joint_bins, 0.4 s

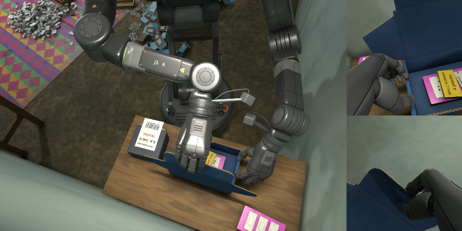R joints 84 2 -93 72 21 -82 87, 633 40 264, 42 -14 -90, 89 -14 44, 0, tips 15 38 125, 21 53 126, 4 52 124, -13 49 122, -28 51 109. L joints 38 19 -18 70 47 -66 7, 597 167 100, -10 -41 -91, -99 17 3, 33, tips 15 -22 124, 21 -71 125, 4 -71 125, -12 -71 122, -28 -73 109. Torso joints 379. Base. Camera 763 60 865, -41 -13 -90, -4 99 -13

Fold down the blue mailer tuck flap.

121 123 99 140 76 107 162 0 128 128 128 128 128 128 128 128 128 128 128 128 128 128 128 129 127 128 123 130 130 123 89 128 127 128 128 128 128 128 128 128 128 128 128 128 128 128 128 128 128 128
